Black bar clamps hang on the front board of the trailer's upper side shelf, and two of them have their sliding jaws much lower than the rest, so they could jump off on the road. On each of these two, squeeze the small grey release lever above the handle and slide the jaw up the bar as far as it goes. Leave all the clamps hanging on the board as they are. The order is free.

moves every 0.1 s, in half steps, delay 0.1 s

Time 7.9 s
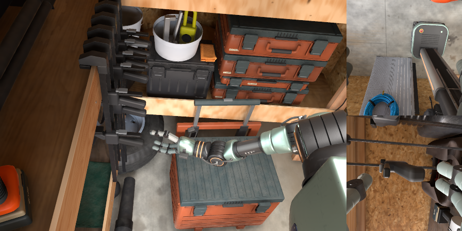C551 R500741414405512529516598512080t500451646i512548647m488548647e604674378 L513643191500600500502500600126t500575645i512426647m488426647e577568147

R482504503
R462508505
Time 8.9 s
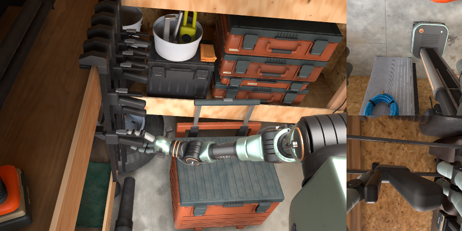C551 R479744416405511529515598512081t500450646i512548647m488548647e587682373 L513643191500600500502500600126t500575645i512426647m488426647e577568147

R466494499t500502500
R463492500
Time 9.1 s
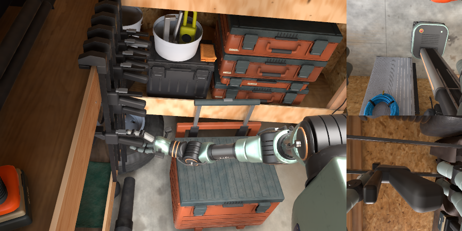C551 R479743416405510529514598511080t500451645i512548647m488548647e585683373 L514642191500600500502500600126t500575645i512426647m488426647e577568147

R460490499t500501501
R460486499
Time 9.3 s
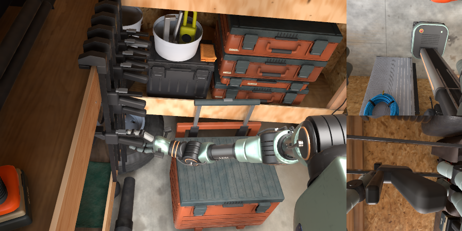C551 R478743416405509529513598511077t500453644i512548647m488548647e585684372 L515642191499600500502500600126t500575645i512426647m488426647e577569146

R461480501t500500502
R463478500t500497502
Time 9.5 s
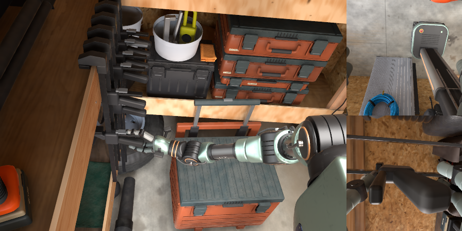C551 R478742416405509529513599511074t500456644i512548647m488548647e585683373 L515642191499600500502500600126t500575645i512426647m488426647e577568146

R463478500t500495502
R463478500t500493502
